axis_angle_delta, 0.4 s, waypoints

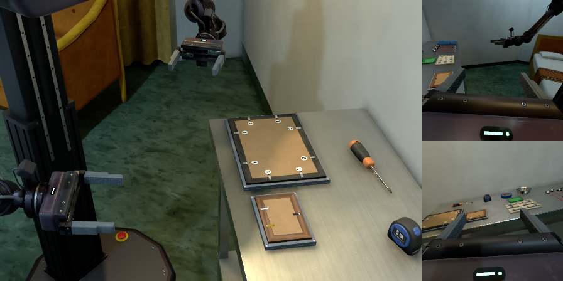R 406 -204 209, 78 62 -7, 61 -79 -7, 110. L 218 271 231, 38 -92 -7, -92 -38 -2, 110. Camera 966 -637 858, -49 64 -59, 80 60 0

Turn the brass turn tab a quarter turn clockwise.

left position: 5.1 -2.5 -1.3; rotation: 0.39 0.62 0.68 11.2; gripper: 7.0
